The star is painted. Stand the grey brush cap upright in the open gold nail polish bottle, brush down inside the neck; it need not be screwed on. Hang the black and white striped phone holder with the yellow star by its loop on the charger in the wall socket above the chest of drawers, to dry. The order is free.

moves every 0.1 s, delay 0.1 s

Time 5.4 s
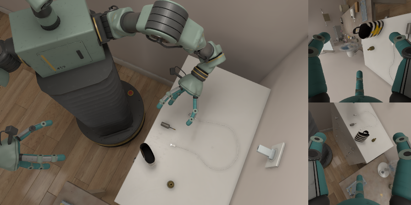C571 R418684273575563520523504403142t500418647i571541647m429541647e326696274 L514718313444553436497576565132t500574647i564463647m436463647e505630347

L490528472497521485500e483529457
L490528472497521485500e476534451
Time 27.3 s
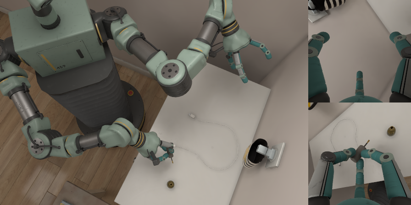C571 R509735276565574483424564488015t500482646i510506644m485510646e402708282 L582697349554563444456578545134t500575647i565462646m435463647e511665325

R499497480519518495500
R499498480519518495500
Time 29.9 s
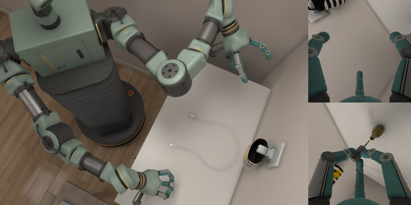C571 R510747248568573493472535590015t500482646i510506644m485509646e409712288 L582697349554563444456578545134t500575647i565462646m435463647e511665325

hold
Rt500505498m503496499
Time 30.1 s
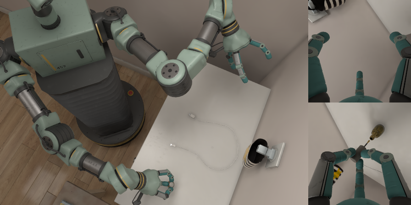C571 R510747248568573493472535590015t500482646i510506644m485509646e409712288 L582697349554563444456578545134t500575647i565462646m435463647e511665325

hold
hold
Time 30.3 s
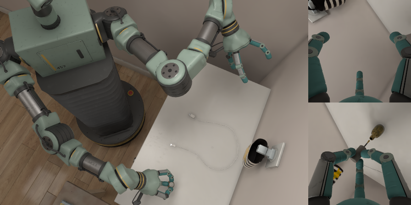C571 R510747248568573493472535590015t500482646i510506644m484509646e409712288 L582697349554563444456578545134t500575647i565462646m435463647e511665325

R498500502502501500500
R499503502503503500500m504495497
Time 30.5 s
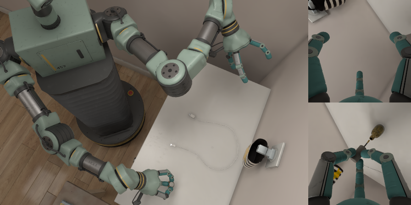C571 R510747248568573493472535590015t500482646i510506644m484509647e409712288 L582697349554563444456578545134t500575647i565462646m435463647e511665325

R499505502
R499505502
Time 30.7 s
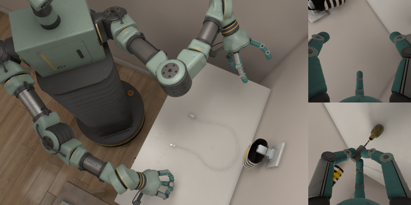C571 R510748248567573493474533591015t500482646i510506644m484509646e409712288 L582697349554563444456578545134t500575647i565462646m435463647e511665325

R498505501
R497505501
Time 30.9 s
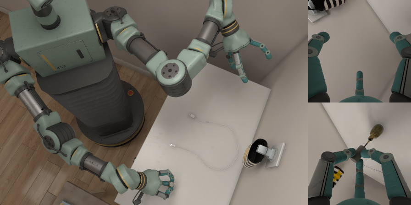C571 R510749248567574493475532591015t500482646i510506644m484509646e410713288 L582697349554563444456578545134t500575647i565462646m435463647e511665325

hold
R497501502
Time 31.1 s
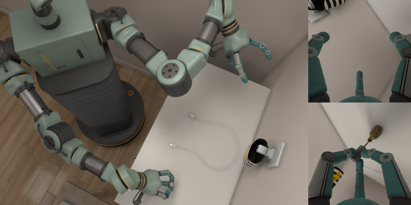C571 R510750248567574493475532591015t500482646i510506644m484509646e410713289 L582697349554563444456578545134t500575647i565462646m435463647e511665325

hold
hold
R497506502
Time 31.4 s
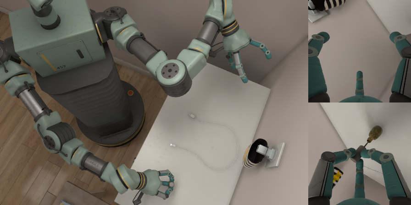C571 R510751248567574493475532591015t500482646i510506644m484509646e410714289 L582697349554563444456578545134t500575647i565462646m435463647e511665325

R497514502
R497520502m505496498
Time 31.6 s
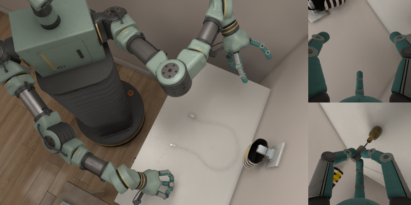C571 R510752248567574493475532591015t500482646i510506644m484509646e410714289 L582697349554563444456578545134t500575647i565462646m435463647e511665325

R498520502
R498518502
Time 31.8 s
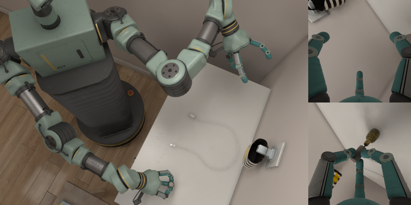C571 R510755248567574493475532591015t500482646i510506644m485510646e410715289 L582697349554563444456578545134t500575647i565462646m435463647e511665325

R498514502
R498508502
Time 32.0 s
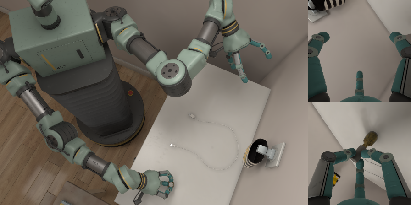C571 R510759248567574493475532591015t500482646i510506644m485510646e410717290 L582697349554563444456578545134t500575647i565462646m435463647e511665325

hold
R497500502
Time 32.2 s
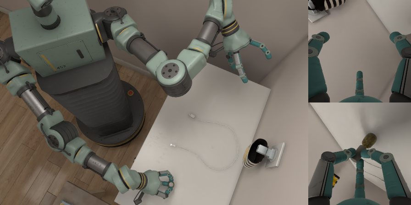C571 R510760248567574493475532591015t500482646i510506644m485510646e411718291 L582697349554563444456578545134t500575647i565462646m435463647e511665325

hold
Rm504495498
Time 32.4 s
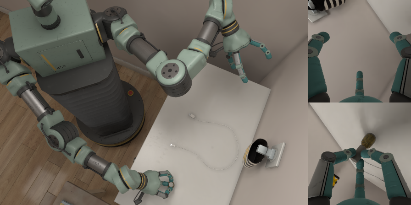C571 R510760248567574493475532591015t500482646i510506644m485510646e411718291 L582697349554563444456578545134t500575647i565462646m435463647e511665325

hold
Rt500502499m502497499
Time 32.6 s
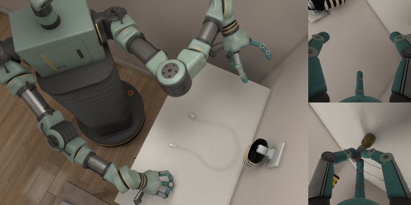C571 R510760248567574493475532591015t500482646i510506644m485510646e411718291 L582697349554563444456578545134t500575647i565462646m435463647e511665325

Rt500501500m501500500
Rt500498500i501501500m499501500
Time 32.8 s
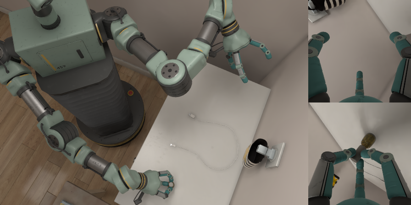C571 R510760248567574493475532591015t500482646i509506644m485510646e411718291 L582697349554563444456578545134t500575647i565462646m435463647e511665325

Rt500497500i503502500m497501500
Rt500496500i504502501m496502500
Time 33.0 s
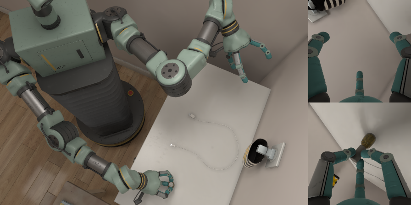C571 R510761248567574493475532591017t500481646i510506644m484511647e411718291 L582697349554563444456578545134t500575647i565462646m435463647e511665325

Rt500492500i510506501m493504500
Rt500485500i518510502m486507500
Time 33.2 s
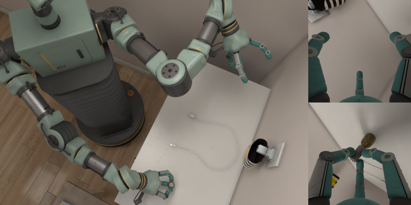C571 R510761248567574493475532591022t500478646i512508644m482512647e411718291 L582697349554563444456578545134t500575647i565462646m435463647e511665325

Rt500480500i523513502m482509500
hold
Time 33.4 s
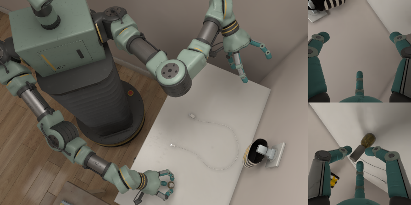C571 R510761248567574493475532591041t500469646i522513646m475515647e411718291 L582697349554563444456578545134t500575647i565462646m435463647e511665325

hold
Ri505502500
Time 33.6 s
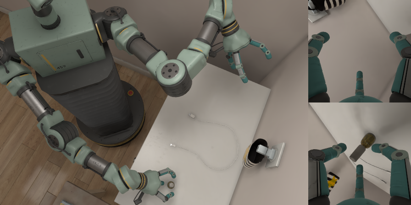C571 R510761248567574493475532591064t500459646i534520647m465520647e411718291 L582697349554563444456578545134t500575647i565462646m435463647e511665325

hold
R493493502
